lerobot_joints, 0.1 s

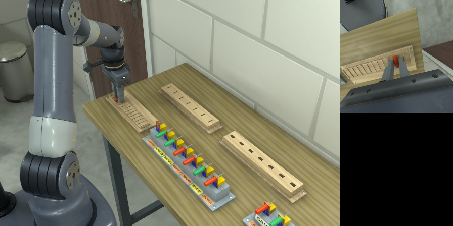R joints -37 34 87 0 58 42, 420 273 32, 0 0 -100, 8 100 0, 17. Torso joints 463. Base. Camera -112 -703 827, 47 62 -62, 77 -63 -4
{"j1.pos": -37.1, "j2.pos": 34.1, "j3.pos": 87.4, "j4.pos": 0.2, "j5.pos": 58.3, "j6.pos": 41.6, "grip.pos": 15, "t1.pos": 463.2, "forward.pos": 0.0, "left.pos": 0.0, "turn_left.pos": 0.0}

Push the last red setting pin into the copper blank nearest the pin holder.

{"j1.pos": -37.0, "j2.pos": 34.1, "j3.pos": 87.3, "j4.pos": 0.2, "j5.pos": 58.5, "j6.pos": 41.6, "grip.pos": 0, "t1.pos": 463.2, "forward.pos": 0.0, "left.pos": 0.0, "turn_left.pos": 0.0}
